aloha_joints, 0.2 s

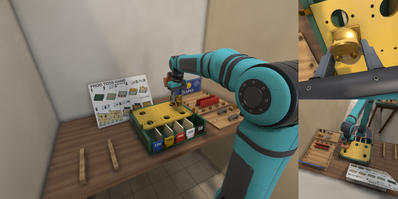R joints 15 -6 105 -1 81 -14, 573 -141 969, -1 -1 -100, 1 100 -1, 47. Base. Camera -72 333 1354, 83 -36 -43, -43 -90 -6
[0.265, -0.106, 1.835, -0.009, 1.419, -0.250, 0.43, 0.000, 0.000, 0.000]

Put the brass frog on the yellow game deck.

[0.157, -0.066, 1.812, -0.002, 1.401, -0.143, 0.34, 0.000, 0.000, 0.000]
